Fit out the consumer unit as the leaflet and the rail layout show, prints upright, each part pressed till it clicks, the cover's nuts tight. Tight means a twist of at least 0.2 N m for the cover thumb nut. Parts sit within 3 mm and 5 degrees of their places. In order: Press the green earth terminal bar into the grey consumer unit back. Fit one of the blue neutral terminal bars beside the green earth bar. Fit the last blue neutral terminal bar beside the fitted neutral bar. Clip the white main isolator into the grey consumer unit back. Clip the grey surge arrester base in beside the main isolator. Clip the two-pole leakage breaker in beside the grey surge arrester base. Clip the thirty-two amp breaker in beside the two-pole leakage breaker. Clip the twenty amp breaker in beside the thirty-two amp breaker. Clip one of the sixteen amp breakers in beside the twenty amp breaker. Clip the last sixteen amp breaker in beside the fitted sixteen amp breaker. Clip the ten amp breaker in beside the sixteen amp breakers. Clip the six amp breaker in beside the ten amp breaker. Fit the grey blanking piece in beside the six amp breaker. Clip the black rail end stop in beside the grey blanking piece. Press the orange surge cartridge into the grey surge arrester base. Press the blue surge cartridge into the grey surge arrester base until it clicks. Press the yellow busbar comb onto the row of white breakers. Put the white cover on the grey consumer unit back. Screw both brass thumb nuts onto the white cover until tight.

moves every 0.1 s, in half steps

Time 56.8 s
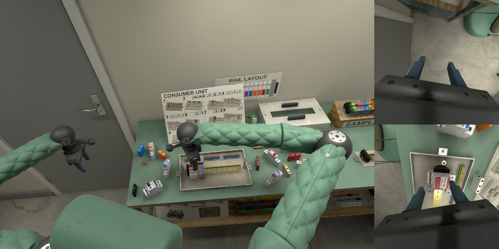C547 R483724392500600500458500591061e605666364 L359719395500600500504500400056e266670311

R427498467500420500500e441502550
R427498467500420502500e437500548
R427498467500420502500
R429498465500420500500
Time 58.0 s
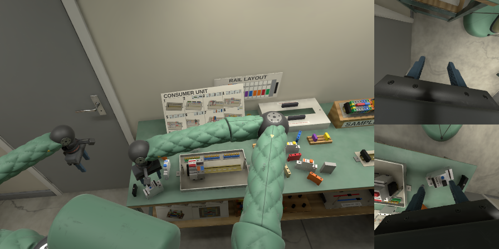C547 R439724373500600500413500451061e564665388 L359719396500600500504500400056e266669311

R493502493500488500500
R498500496
hold
hold
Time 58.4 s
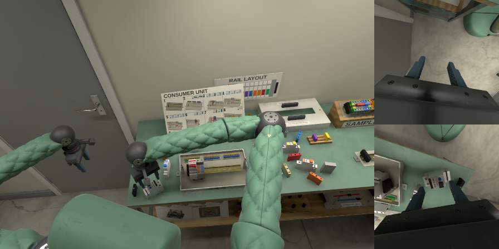C547 R437725372500600500416500446061e562665389 L359719395500600500504500400056e266669311

hold
R500506498500498500500
R500520498
R500542498
R500554498
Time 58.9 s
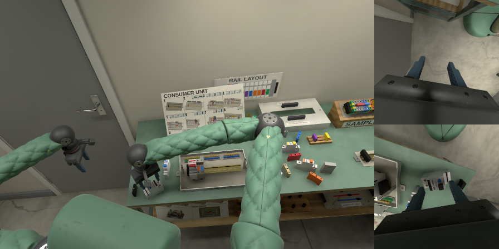C547 R437728372500600500416500446061e562668389 L359719395500600500504500400056e266669311

R500546498
R500530496502500500460
R502512496502500500460
R502502496500500500460
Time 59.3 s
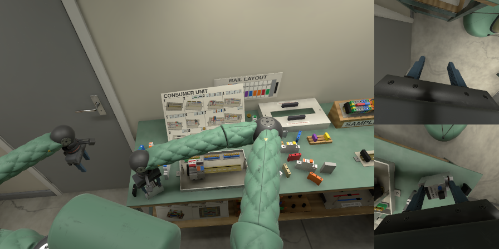C547 R437737372500600500416500446051e561673389 L359719395500600500504500400056e266669311

R500498498500500502460
R500498498500500502490
R500498498500500500490
R502496498500500500490
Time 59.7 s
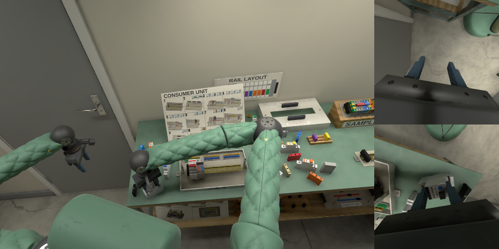C547 R437737372500600500416500446044e561673389 L359719395500600500504500400056e266669311

R502488498
R502472498
R506440499500498500500
R514410501500494500500
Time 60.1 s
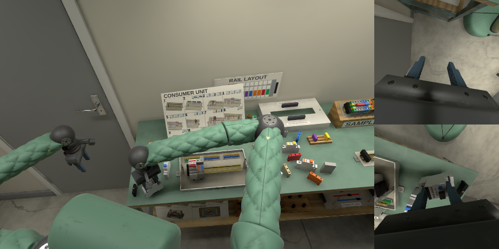C547 R438731372500600500416500445044e562670389 L359719395500600500504500400056e266669311

R535398509500484500500
R559398518500474500500
R586428526500464500500
R607456537500454500500
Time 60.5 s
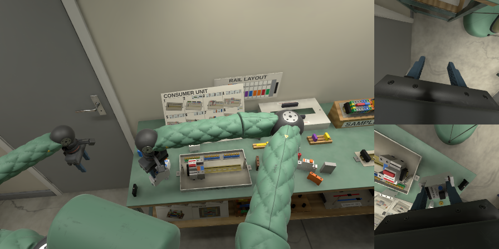C547 R452711377500600500431500428044e575659384 L359719395500600500504500400056e266669311

R619480540500450500500
R621492540500448500500
R622496542500444500500e606514428
R619498540500444498500
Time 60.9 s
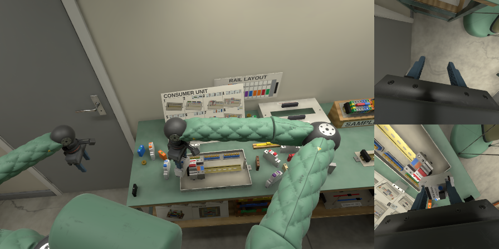C547 R474710386499600500459499409044e599662369 L359719395500600500504500400056e266669311

R619498540500446498500
R611506535500452500500
R595522531500458500500
R570542523500468500500
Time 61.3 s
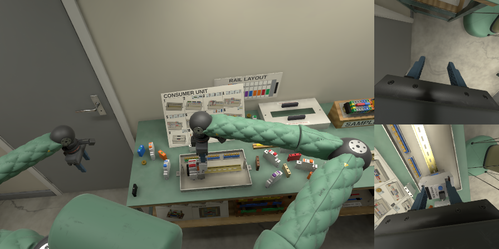C547 R497712394499600499494499400044e617666354 L359719395500600500504500400056e266669310

R543554514502480498500
R522556506502490498500
R508540501500496500500e498520500
R502522496e498508502
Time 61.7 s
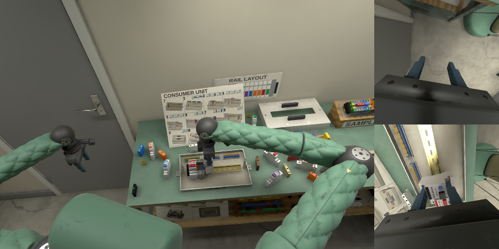C547 R503724397500600499504499400044e620672350 L359719396500600500504500400056e266669310

R500506496e500504502
hold
hold
hold
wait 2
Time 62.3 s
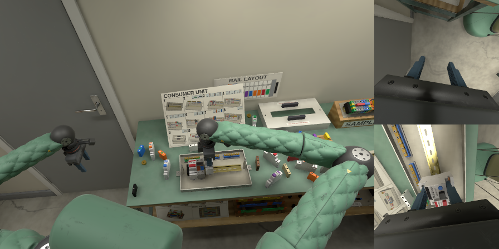C547 R503725396500600500504500400044e621672349 L359719395500600500504500400056e266669310

R500496498
hold
R500496498
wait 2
R498504498
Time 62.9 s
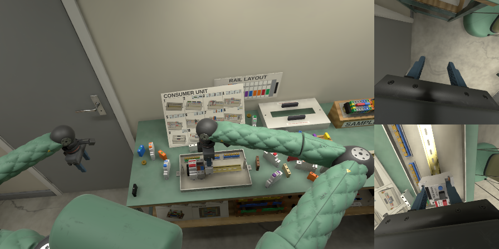C547 R503725396500600500504500400044e620672350 L359719395500600500504500400056e266669310

R496514498
R496526498
R498530498
R498530498
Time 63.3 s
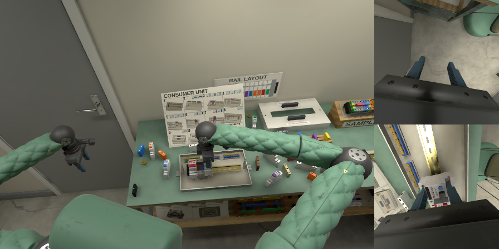C547 R502729397500600500504500400044e620675350 L359719395500600500504500400056e266669310

R500528498
R502524496
R502518496
R502516498
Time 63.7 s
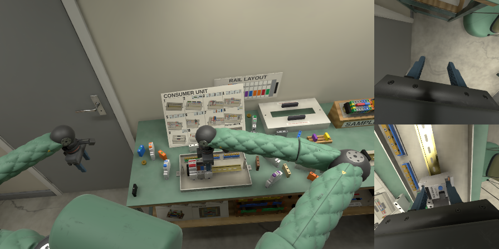C547 R502735396500600500504500400044e619678350 L359719395500600500504500400056e266669310

R500522498
R500530498
R502534498
R502536498500500500500
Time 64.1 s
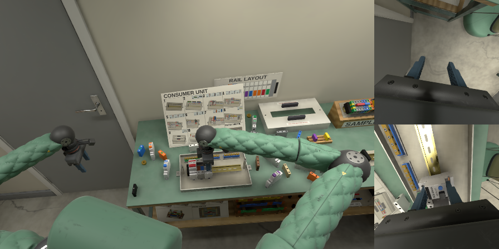C547 R502735396500600500504500400044e619678350 L359719395500600500504500400056e266669311

R502534498
R502522498
R500510498
R500500498
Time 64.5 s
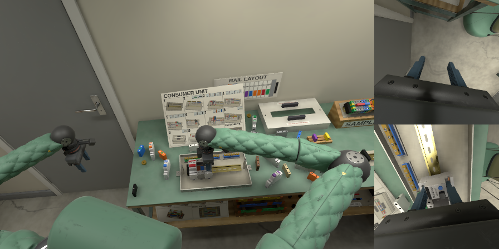C547 R502735396500600500504500400044e619678350 L359719395500600500504500400056e266669311

R500492498
R500490498
hold
hold
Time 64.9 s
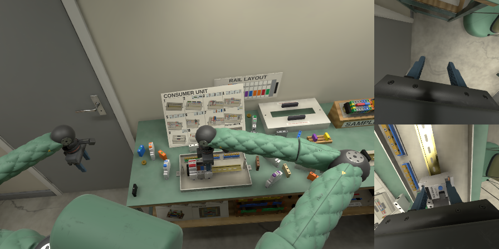C547 R502735396500600500504500400044e619678350 L359719396500600500504500400056e266670311

hold
R500490498500500500512
hold
hold
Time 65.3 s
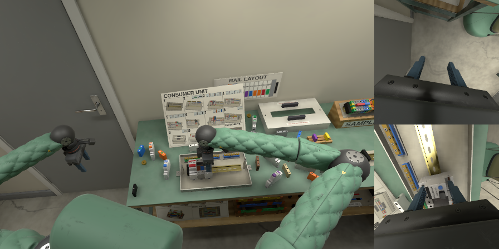C547 R502734396500600500504500400056e619678350 L359719395500600500504500400056e266669310

hold
R502498498
R504486498
R502472498e500482504
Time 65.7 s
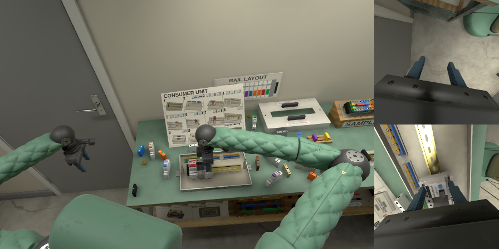C547 R502733397500600500504500400056e619677350 L359719395500600500504500400056e266669311

R504456496
R509448495500502500505
R525462490500510500500
R546482484500518500500
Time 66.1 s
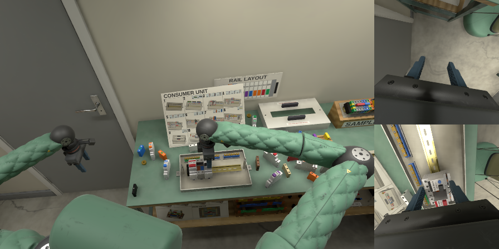C547 R504725396500600500501500400061e621672348 L359719395500600500504500400056e266670311

R577494477500528500500
R601498472500538500500
R618500467500546500500e567500394
R624498464500548500500e566496384 Le503496510
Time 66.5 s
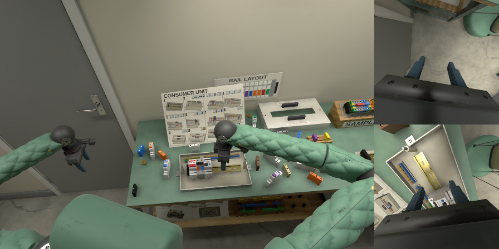C547 R524724391500600500475500403061e634672330 L359719395500600500504500400056e266669311

R624496464500548500500e560494379
R624500464500548500500e552504376
R626496466500550500500e544500376
R626500466500548500500e536498379
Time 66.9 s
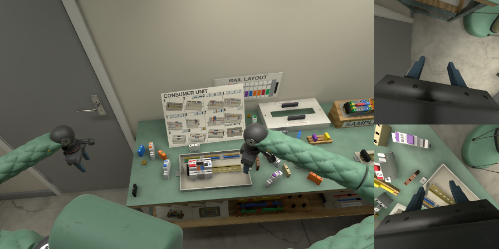C547 R551724384499600500442500419061e647671302 L359719395500600500504500400056e266669310

R618498467500546498500e527496392
R605498470500542498500e519500403
R579498478500530500500e511500433
R556500483498520500500e506496458
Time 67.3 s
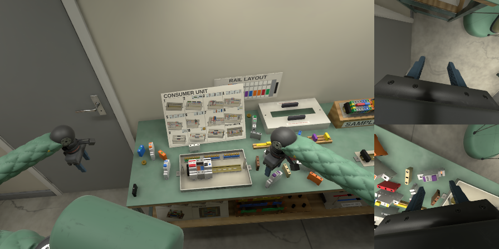C547 R573724378500600500421500439061e652671280 L359719395500600500504500400056e266669310

R529500491500512500500e502500480
R512500497
R502500498
hold
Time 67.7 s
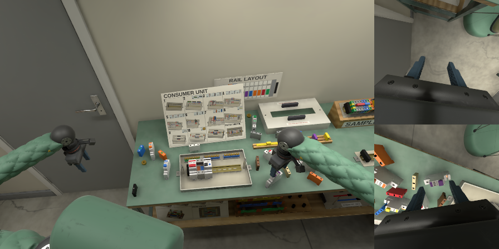C547 R577725378499600500417500443061e652670276 L359719395500600500504500400056e266669311

hold
hold
R500508498
R498520496
R498540496
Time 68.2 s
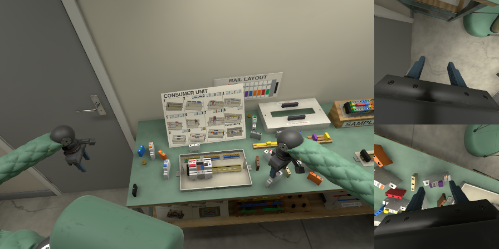C547 R577727377500600500418500443061e652671276 L359719395500600500504500400056e266669311

R500554498
R500548498
R500530498500498500460
R500514498500498500460
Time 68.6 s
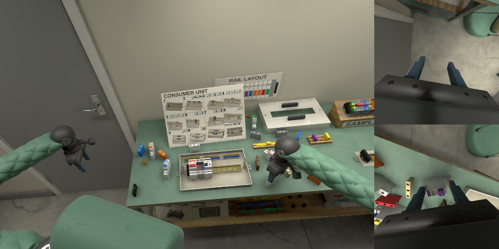C547 R576736377500600500418500443061e652673276 L359719395500600500504500400056e266669311

R500502498500500500460
R500500498500502500490
R500498498500500500490
R500490498500500500490
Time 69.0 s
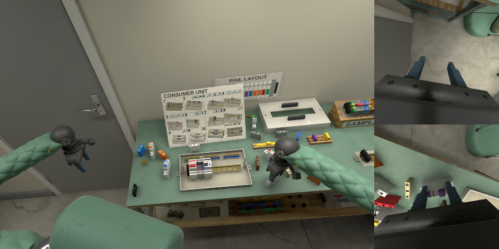C547 R576737377500600500418500443044e652674277 L359719395500600500504500400056e266669311

R500476498
R496444500500498500500
R488414501500494500500
R467396507500486500500e496474542
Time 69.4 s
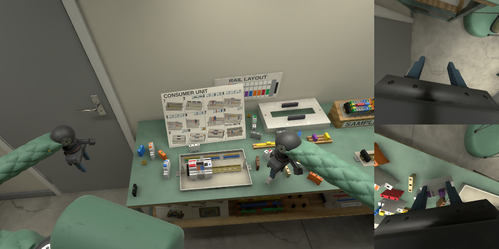C547 R575726378500600500419500441044e652672277 L359719395500600500504500400056e266669311

R446402515500476500500e490474565
R419424526500464500500e483476595
R399456530500456500500
R386478533500450500500
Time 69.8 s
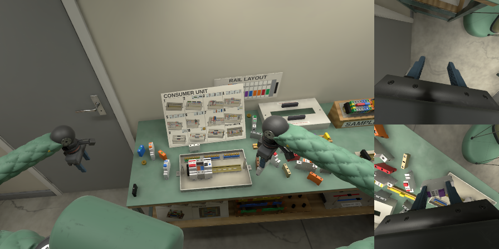C547 R559711383500600500435500424044e649667294 L359719395500600500504500400056e266669311

R380490535500446500500
R382498535500448500500e453498630
R380498535502448500500e445496629
R384500533502448500500e438498625
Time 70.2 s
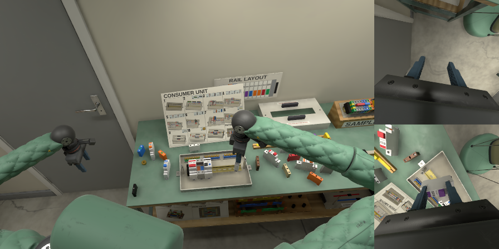C547 R533710390501600500470500405044e639666322 L359719396500600500504500400056e266670311

R390506532500450502500e437508614
R411524525500460502500e445516591
R436542518500470502500
R463554510500482500500
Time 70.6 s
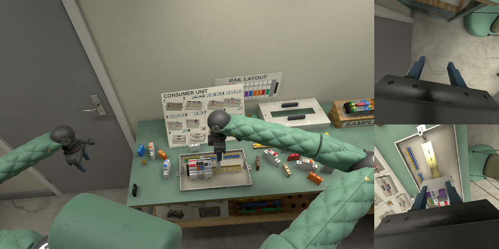C547 R513715396500600499500499400044e627668341 L359719396500600500504500400056e266669311

R484556502502492500500
R496538498
R500520496
R500506498500500500500
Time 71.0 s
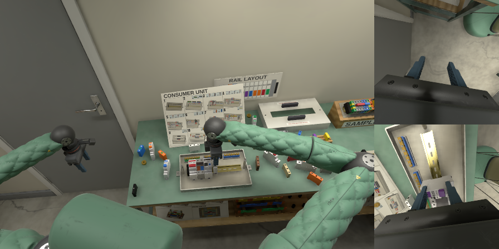C547 R511724397500600500504500400044e625673343 L359719395500600500504500400056e266669310

hold
hold
hold
hold
hold
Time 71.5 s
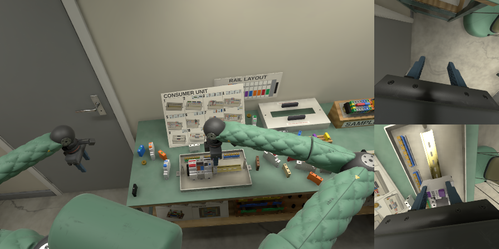C547 R511725397500600500504500400044e625673344 L359719395500600500504500400056e266669310

R504496498
hold
hold
hold
R498506496
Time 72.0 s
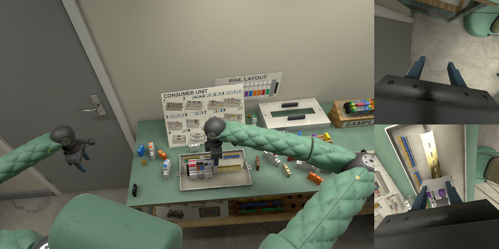C547 R511725397500600500504500400044e625673343 L359719395500600500504500400056e266669310

R494514495
R494524497
R496532498
R498534498
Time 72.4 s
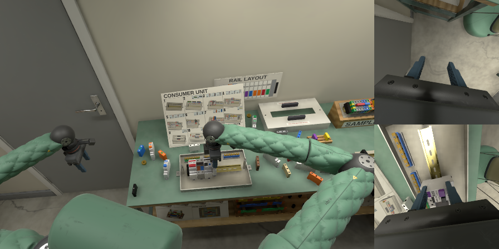C547 R510730397500600500504500400044e624676344 L359719395500600500504500400056e266669310

R500528498
R502522496e500508502
R502518496
R502520496
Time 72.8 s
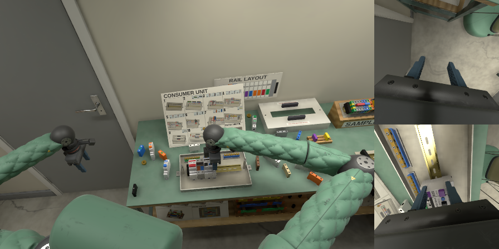C547 R510735397500600500504500400044e624678344 L359719395500600500504500400056e266670310

R502526496
R502532496
R502538496
hold
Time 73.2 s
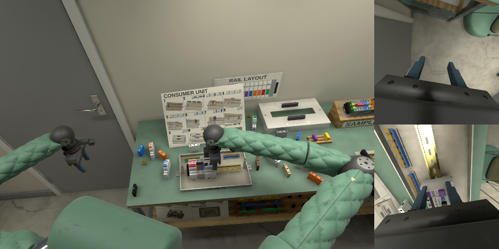C547 R510735397500600500504500400044e624678344 L359719395500600500504500400056e266669311

hold
R502526496
R502512496
R502502496
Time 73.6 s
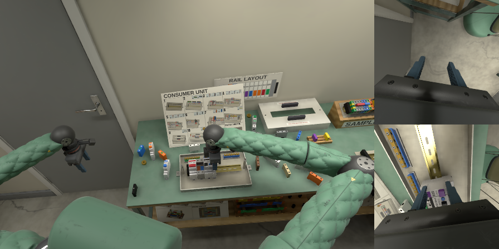C547 R510735397500600500504500400044e624678344 L359719396500600500504500400056e266670311

R502494496
R502492496
hold
hold
